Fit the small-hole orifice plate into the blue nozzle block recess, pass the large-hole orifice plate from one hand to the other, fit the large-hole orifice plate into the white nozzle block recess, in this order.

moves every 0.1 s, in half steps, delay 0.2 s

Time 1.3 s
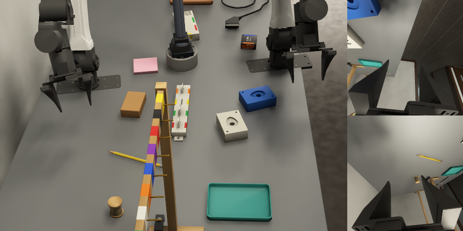C538 R424730546516586452598491517075 L577730565503583445600498503075

hold
L477500491500516500500
L441502480502542500476
L411500471502564500500
L398496473500574500500
L390496480500576502500
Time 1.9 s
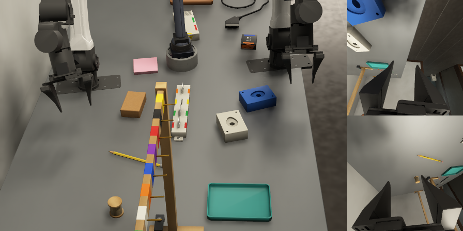C538 R424730546516586452598491517075 L572730563497584446600498492053

L388498489500574502500
L382500495498574502500
L377502502498574502500
L372502507497576504500
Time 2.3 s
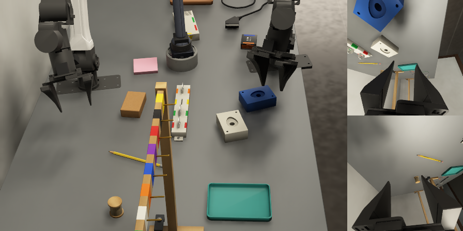C538 R424730546516586452598491517075 L552729559472584454585499447051

L371500515497574506500
L374500525495574507500
L377502534495574509500
L379502546495574509500
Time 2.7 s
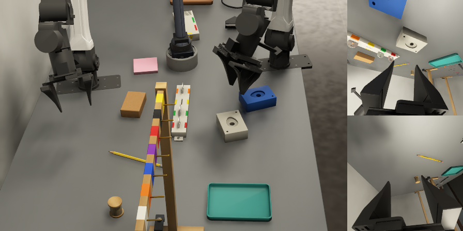C538 R424730546516586452598491517075 L526730562449582474545499411051

L382502552495572511500
L409500546497556508500
L451500527499530504500
hold
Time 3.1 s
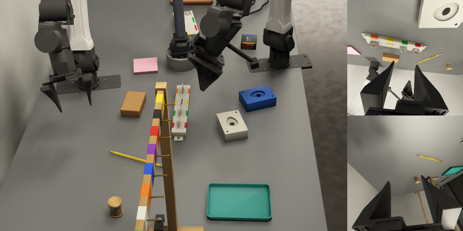C538 R424730546516586452598491517075 L506730569439579495505498400051

L497500504500504500500
hold
hold
L494512519502500502500
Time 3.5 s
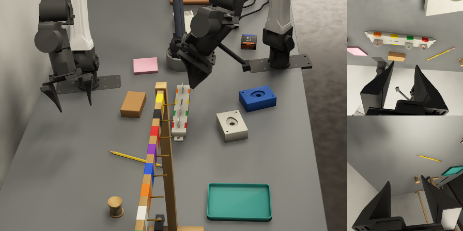C538 R424730546516586452598491517075 L500730572437578502493497400051

L486532546506500501500
L483546567508498499500
L483552573508496499500
L485552573508494499500
L487550568508494501500
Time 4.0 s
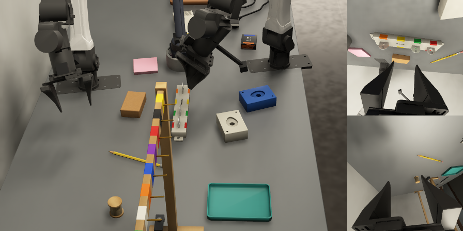C538 R424730546516586452598491517075 L499735580437578505493500400051

L487546554
L487546538504498499500
L485542522
L483540510
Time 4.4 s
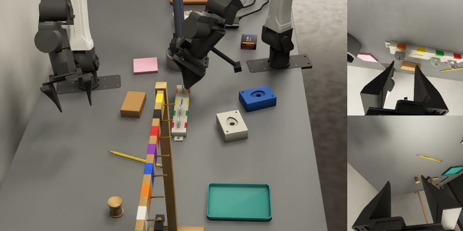C538 R424730546516586452598491517075 L496744592437577507495505400051

L486530504
L492518499
hold
hold
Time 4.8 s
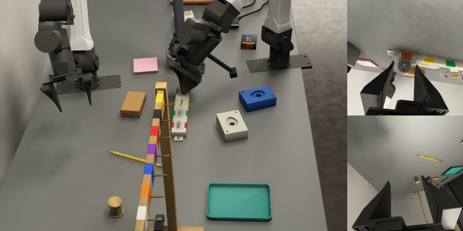C538 R424730546516586452598491517075 L494751596437577508495506400051

hold
L498502500500496500500
L496500503498496502474
L496500503498496502500
hold
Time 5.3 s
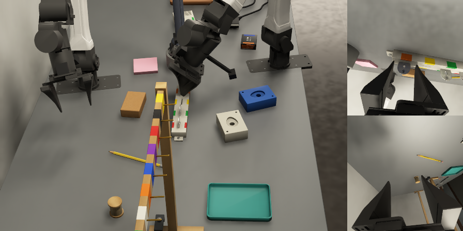C538 R424730546516586452598491517075 L493752596437577507496506400051

hold
L498498498
L500482498500498500495
L502462498502496500500
L512454496508486497500
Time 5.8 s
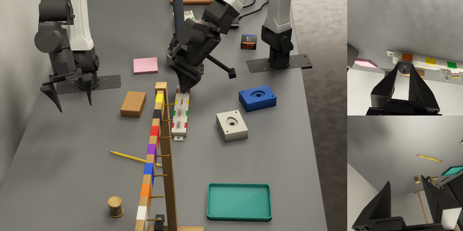C538 R424730546516586452598491517075 L493752596436577506497506400029

L523460493518472496500
L541470489527454492500
L551478485535440491500
L557484486539430489500
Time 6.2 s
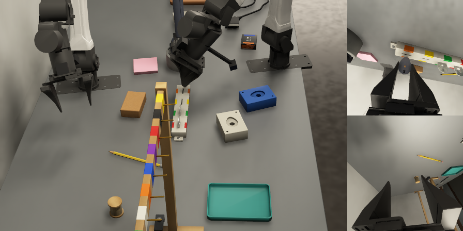C538 R424730546516586452598491517075 L494746595437577505503509400029

L557486488541426491500
L553488489539426491500
L549490490539426493500
L547494492539426493500
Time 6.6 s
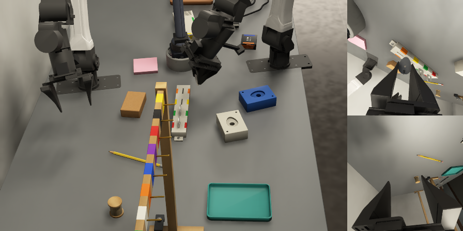C538 R424730546516586452598491517075 L505742592442581498546531417029

L545494492540424495500
L545496492540424495500
L543496492538422497500
L541496493538422497500
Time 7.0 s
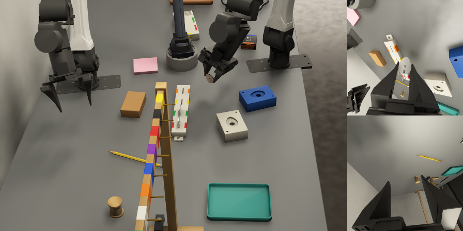C538 R424730546516586452598491517075 L512740591447585493576544451029

L539498491538422497500
L539498489536422497500
L539500489536422499500
L541500489534422500500
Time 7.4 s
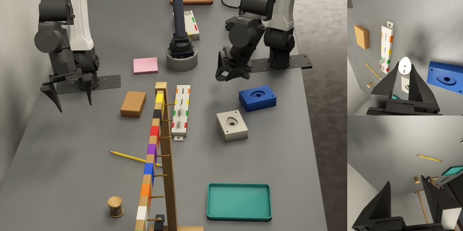C538 R424730546516586452598491517075 L521739588454588489587547512029

L541504489534422502500
L541506491534420502500
L543506490534420502500
L545506490534420502500
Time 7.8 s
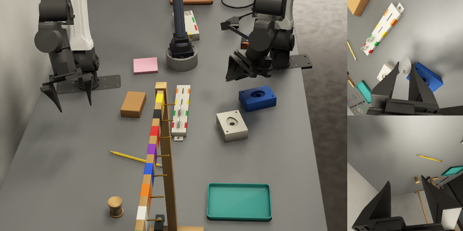C538 R424730546516586452598491517075 L527739586460591488572540557029

L545506490533420502500
L545508490533420502500
L547508492533420502500
L550508495531420502500
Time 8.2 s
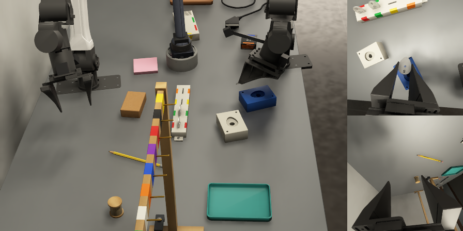C538 R424730546516586452598491517075 L536741584465593489526521594029

L548508498529424502500
L534506500520448501500
hold
hold
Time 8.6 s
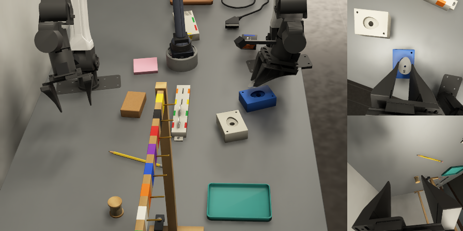C538 R424730546516586452598491517075 L545742582469595490476502597029

hold
L502516502500494498509
L504530501499490496500
L506536499
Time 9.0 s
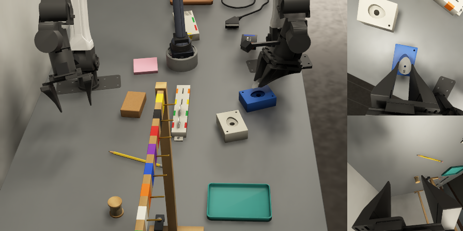C538 R424730546516586452598491517075 L547742582470595491467498594029

L506532497500494498500
L500524498
L494516497
L491508495
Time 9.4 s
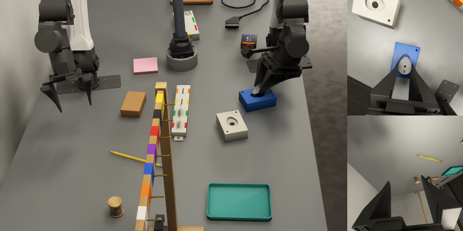C538 R424730546516586452598491517075 L548748582472595490463499593029

L489506495
L492504497
hold
hold
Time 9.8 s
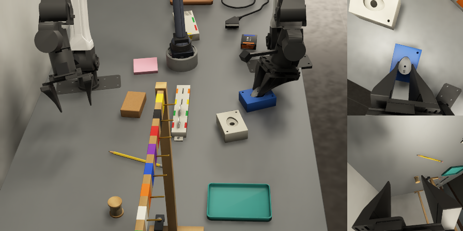C538 R424730546516586452598491517075 L546750582472595489462499592029

hold
L500500498500500500510
L500500498500500500506
L500500498
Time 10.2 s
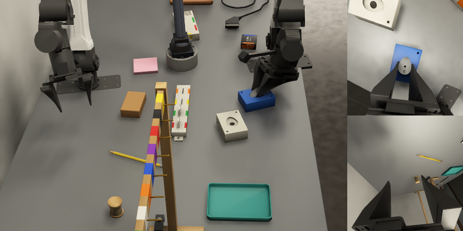C538 R424730546516586452598491517075 L545750582472595489462499592029

hold
hold
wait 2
R543508492505508505500 L498470498496506499500
R587518487509514511500 L496444499490516497500
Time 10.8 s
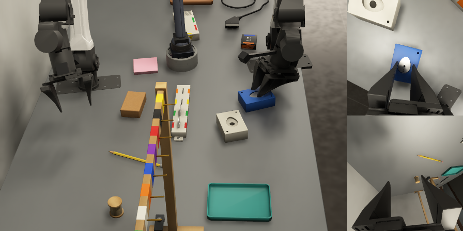C538 R424730546516586452598491517075 L545750582472596490462499592035

R613522485506518513500 L490444499477534495500
R618522491500520514460 L486464504469550492513
R625520498493518511460 L485480506462562489500
R626516504487516510460 L487490506456566486500
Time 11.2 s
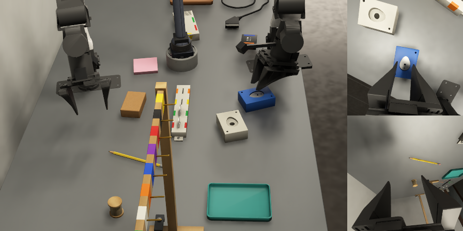C538 R437733544509589455599495510075 L544743581472595486471506596035

R623514512483514506479 L488496504454568484500
R620514521478514505500 L490498503453570482500
R619514529476512501500 L492498501453568478500
R618514537473510497500 L494498499451566478500
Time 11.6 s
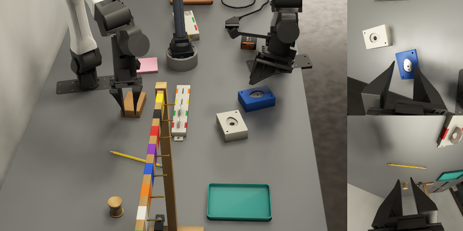C538 R460736545498586449600502500026 L541740582470591473513532594048

R617514547471508492500 L496498497450566476500
R607514550472506490500 L497498496450566474500
R571510535481504492500 L499498494450564470500
R534506516 L501496492448562471500
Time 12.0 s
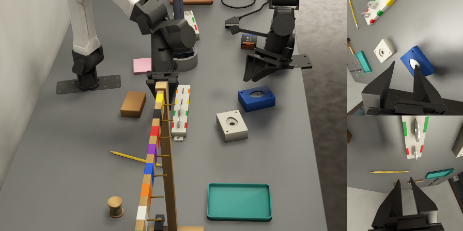C538 R483739551496577436600500493026 L540739583466585459555553565048

R510500503496500499500 L502494488447560469500
L502494488449554468500
L503494490465536478500
hold
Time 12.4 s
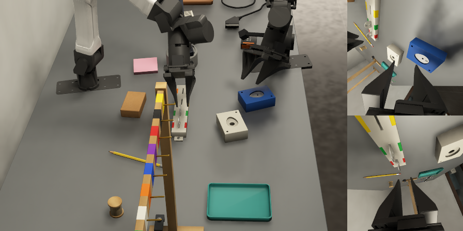C538 R492740556497572430600497492026 L540739582462577448580556524048

hold
hold
R493510491501502504500
R486524486501502508500
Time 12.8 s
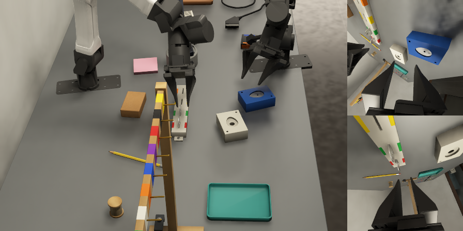C538 R492740556497572430600496493026 L540738580459571442588548497048

R486532484503502508500
R488534485503500506500
R492534489503500504500
R495532495
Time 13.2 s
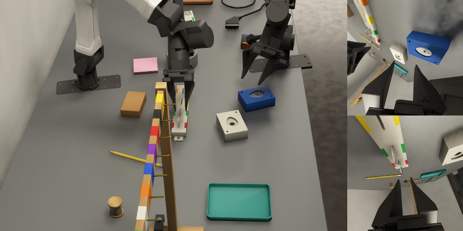C538 R490744554494572431600500491026 L540738580460571442588548497048

R499522496
R500512498
hold
hold
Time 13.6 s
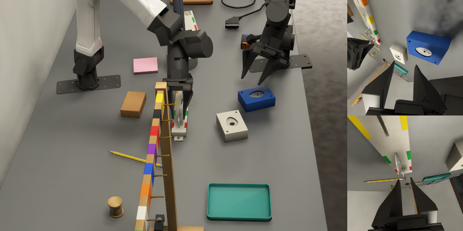C538 R489749553493573432600502491026 L540738580460571442588548497048

R502508502502498500500
R503512504504498499474
R502510502
hold
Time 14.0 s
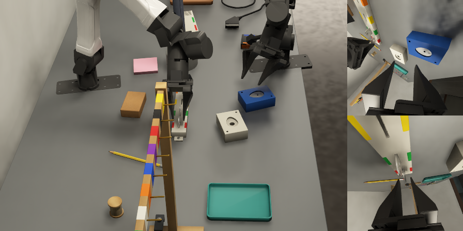C538 R488749552493573432600502491026 L540738580460571442588548497048

hold
R500502500
R502484500
R504466501504498499500
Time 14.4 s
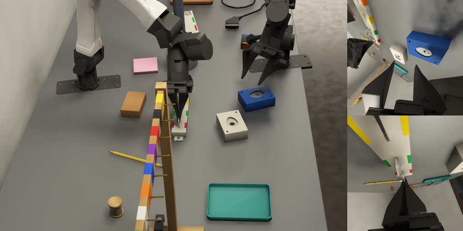C538 R489750553493573432600502492001 L540738580460571442588548497048

R508456503510492497500
R517458506517488492500
R529466508524480485500
R538474511532472480500
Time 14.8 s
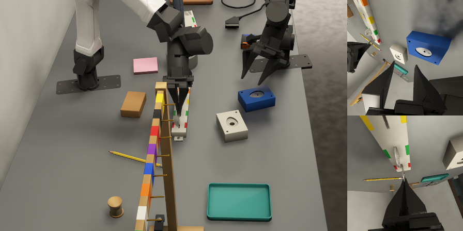C538 R490745553495576435600501494001 L540738580460571442588548497048

R542476511533466475500
R546476510531462472500
R545476508526460470500
R545474504522460467500 L495496495496504499500
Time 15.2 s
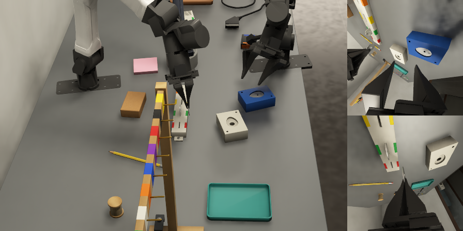C538 R496740555516586452599488511001 L540738580460571442588548497048

R545472502517458463500 L472482473485520492500
R540472501515458462500 L447468450472538484500
R536472499511458462500 L427458437461548481500
R532472498507458461500 L417458438459550481500
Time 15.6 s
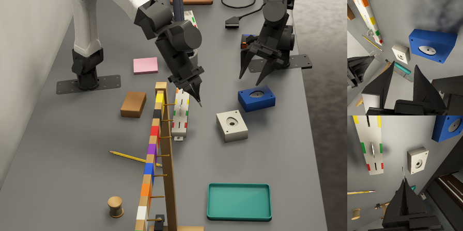C538 R503737556541586471590467530001 L538737579458570442588546492048

R527472494503458459500 L408460444459548483500
R522474495501460460500 L409464451462542487500
R512482496498472472500 L438476470475528491500
L470488486
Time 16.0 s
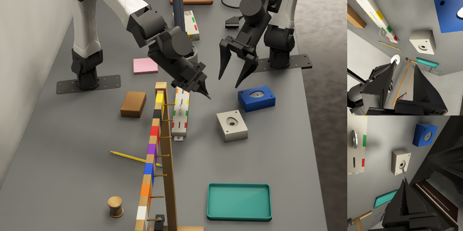C538 R510731556569572492565443551001 L521729567445559441583528451048

hold
R502500500500498498500
hold
L499498492496500499500
L489500475492498499500
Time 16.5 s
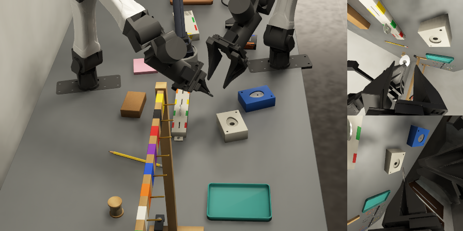C538 R510729555576566498555438556001 L515727565442557442579522443048

L477502461490498501500
L470506456490498501500
L470510460
L478508473
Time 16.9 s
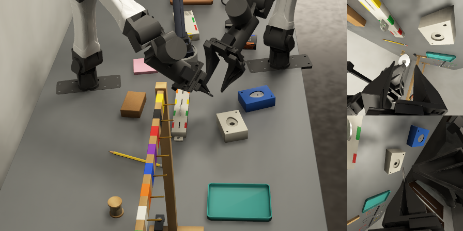C538 R510729555576566498555438556001 L513728561442554439579520443048

hold
L497500494
hold
L499498496498500500477
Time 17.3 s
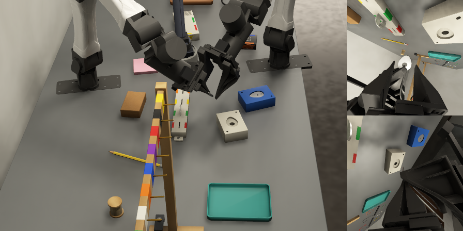C538 R510729555576566498555438556001 L509729557442554438579519442048

hold
hold
hold
hold
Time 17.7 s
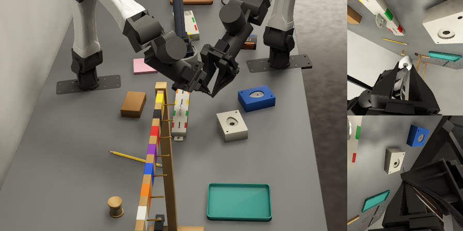C538 R510729555576565498555438557001 L509729557442553438579519442029

L502498498498500498495
hold
hold
R502500502500498498511
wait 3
R488490502502500500500
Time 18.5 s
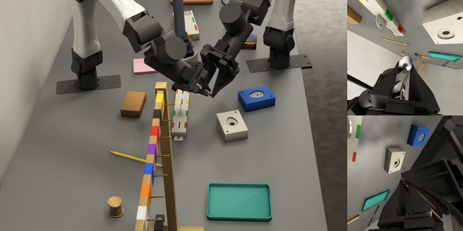C538 R511729555576565497555439557012 L509729557442553439579519442029

R464474499
R441466494500502502500 L507504493504490497500
R423474484497506506500 L516514486515472494500
R431486485495508509528 L524524483525458493500
R459494491 L528530482527452490500
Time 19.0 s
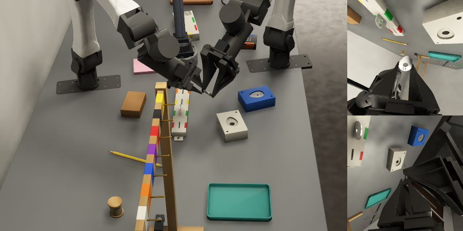C538 R505726554575566497556439556012 L509729557443554438580519443029

L530532484525450489500
L534532485522448487500
L535530487521448487500
L535530487516448486500
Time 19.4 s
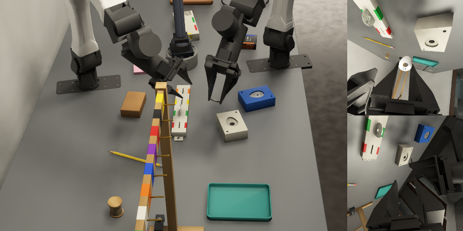C538 R496724552573568493560442555040 L514734553465567434594521472029

L537530487512448484500
L541530487508448481500
L533522490504460483500
L519512493503476490500
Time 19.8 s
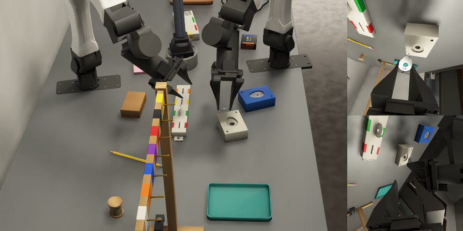C538 R496724552573568493560442555040 L520739551490575435599514502029

hold
hold
hold
L506516503498498500509
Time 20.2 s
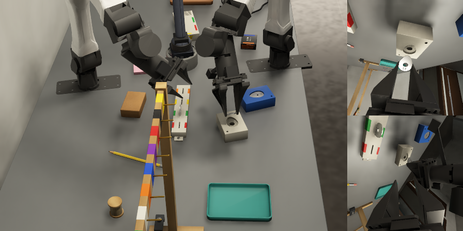C538 R496724552573568493560442555040 L525743549511577437597506524029

L509528505
L509532505496498503500
L504526501
L501518504
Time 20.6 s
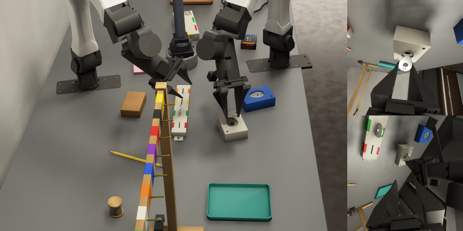C538 R496724552573568493560442555040 L526747550512577437597506525029

L497508506
L497504508
L498502512
L499502510
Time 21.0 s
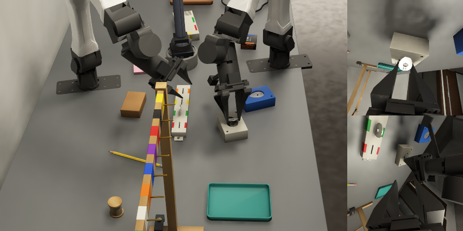C538 R496724552573568493560442555040 L526750551511576436597507525029

hold
hold
L503502504502500498510
L503502504502500498506
